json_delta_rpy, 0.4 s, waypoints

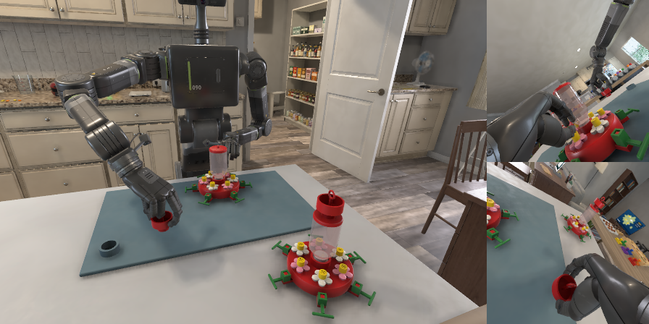R 595 -217 80, 1 0 -100, 57 82 1, 44, tips 15 16 124, 24 75 126, 6 75 125, -10 40 59, -21 40 54. L 340 4 83, 79 -25 -56, -54 16 -83, 3, tips 15 -38 124, 24 -57 125, 6 -56 125, -10 -40 66, -21 -39 59. Base. Camera 1160 -194 462, -87 29 -39, 31 95 2

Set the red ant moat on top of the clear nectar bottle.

{"right": {"position": {"x": -52.5, "y": 46.4, "z": 41.5}, "rotation": {"roll": -0.2, "pitch": 0.4, "yaw": 30.5}, "grip": 0.31, "thumb": {"thumb_x": 1.0, "thumb_y": 18.0, "thumb_z": -3.0}, "index": {"index_x": -1.0, "index_y": -8.4, "index_z": -1.2}, "middle": {"middle_x": -0.1, "middle_y": -9.6, "middle_z": -2.3}, "ring": {"ring_x": 0.0, "ring_y": 1.0, "ring_z": -2.4}, "little": {"little_x": -0.3, "little_y": 1.8, "little_z": -3.3}}, "left": {"position": {"x": 0.2, "y": 0.4, "z": -3.5}, "rotation": {"roll": 0.1, "pitch": 0.3, "yaw": 0.0}, "grip": 0.19, "thumb": {"thumb_x": -0.2, "thumb_y": 12.9, "thumb_z": 3.1}, "index": {"index_x": 0.2, "index_y": -1.7, "index_z": 0.5}, "middle": {"middle_x": 0.0, "middle_y": -0.2, "middle_z": 0.1}, "ring": {"ring_x": -0.1, "ring_y": -0.1, "ring_z": -0.6}, "little": {"little_x": 0.2, "little_y": -0.1, "little_z": 0.0}}, "base": {"forward": -0.1, "left": -0.1, "turn_left": 0.0}}
